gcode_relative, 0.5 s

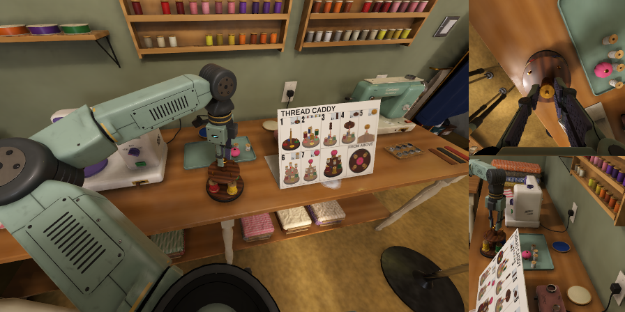R 629 -79 156, 1 0 -100, 85 -53 0, 26. Base. Camera 236 -20 536, 71 -18 -68, -25 -97 0

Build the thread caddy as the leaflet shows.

G91 G1 X0.7 Y-0.4 Z-0.1 A0.0 B0.0 C-63.4 S0.3
